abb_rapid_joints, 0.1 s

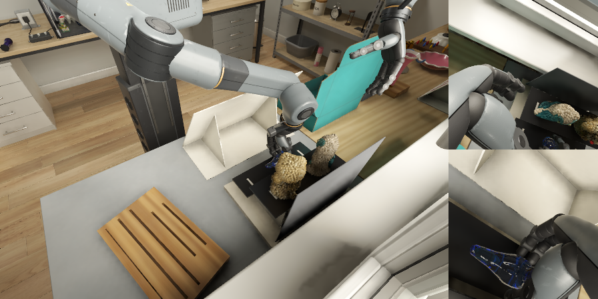R joints 75 5 -94 62 97 -60 -98, 508 128 100, 42 0 -91, -87 27 -41, 46, tips 17 16 123, 26 78 124, 6 78 125, -13 40 66. L joints 42 81 -49 75 -61 66 -135, 583 310 354, -21 -80 -56, -69 -29 67, 96, tips 17 13 122, 29 -106 123, 6 -107 125, -18 -107 121. Torso joints 799. Base. Camera 755 -336 665, -51 45 -73, 66 75 0
T_ROB_R: MoveAbsJ [74.9,4.8,-94.3,62.3,96.7,-60.0,-98.4], vmax, fine, tool0;
T_ROB_R: g_MoveTo 45.5;
T_ROB_R: Set_thumb [16.5,15.7,123.3];
T_ROB_R: Set_index [26.4,77.8,124.5];
T_ROB_R: Set_middle [5.6,77.7,124.6];
T_ROB_R: Set_ring [-13.1,40.1,66.1];
T_ROB_L: MoveAbsJ [42.5,80.5,-48.6,75.4,-61.1,66.3,-135.3], vmax, fine, tool0;
T_ROB_L: g_MoveTo 96.0;
T_ROB_L: Set_thumb [16.7,13.1,121.8];
T_ROB_L: Set_index [29.1,-105.9,123.1];
T_ROB_L: Set_middle [5.6,-106.9,124.8];
T_ROB_L: Set_ring [-18.0,-107.4,121.4];
Set_torso [798.7];
Set_base [0.0,0.0,0.0];

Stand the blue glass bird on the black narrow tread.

T_ROB_R: MoveAbsJ [75.2,5.4,-94.3,63.4,96.6,-60.0,-97.8], vmax, fine, tool0;
T_ROB_R: Set_thumb [16.7,16.1,123.4];
T_ROB_R: Set_index [26.8,78.2,124.5];
T_ROB_R: Set_middle [5.6,77.1,124.6];
T_ROB_R: Set_ring [-13.1,40.1,66.8];
T_ROB_L: g_MoveTo 95.9;
T_ROB_L: Set_thumb [16.8,13.5,121.8];
T_ROB_L: Set_index [29.0,-106.8,123.5];
T_ROB_L: Set_ring [-18.4,-107.4,121.5];
